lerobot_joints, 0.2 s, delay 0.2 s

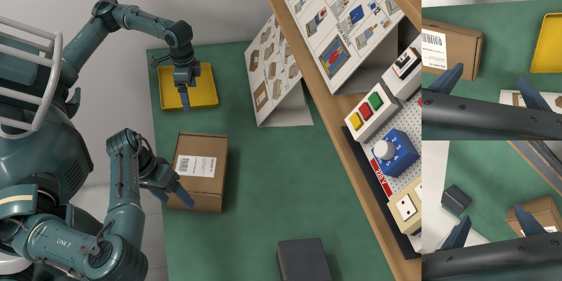R joints 125 42 -98 136 91 -92 41, 369 -150 1023, 48 -13 -87, -65 61 -45, 80. L joints 113 54 -94 106 104 -95 37, 447 235 1019, 11 -4 -99, 27 96 -1, 100. Torso joints 315. Base. Camera 344 -842 1946, 11 69 -72, 99 -15 0
{"right_j1.pos": 125.0, "right_j2.pos": 42.4, "right_j3.pos": -97.5, "right_j4.pos": 135.8, "right_j5.pos": 90.7, "right_j6.pos": -91.6, "right_j7.pos": 40.9, "right_grip.pos": 72, "left_j1.pos": 113.2, "left_j2.pos": 53.9, "left_j3.pos": -94.1, "left_j4.pos": 106.1, "left_j5.pos": 103.7, "left_j6.pos": -94.6, "left_j7.pos": 37.0, "left_grip.pos": 91, "t1.pos": 314.7, "forward.pos": 0.0, "left.pos": 0.0, "turn_left.pos": 0.0}

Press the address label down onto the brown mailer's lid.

{"right_j1.pos": 125.0, "right_j2.pos": 42.3, "right_j3.pos": -97.5, "right_j4.pos": 135.7, "right_j5.pos": 90.7, "right_j6.pos": -91.7, "right_j7.pos": 41.0, "right_grip.pos": 72, "left_j1.pos": 113.4, "left_j2.pos": 55.3, "left_j3.pos": -94.0, "left_j4.pos": 106.1, "left_j5.pos": 103.1, "left_j6.pos": -95.5, "left_j7.pos": 35.7, "left_grip.pos": 91, "t1.pos": 314.8, "forward.pos": 0.0, "left.pos": 0.0, "turn_left.pos": 0.0}
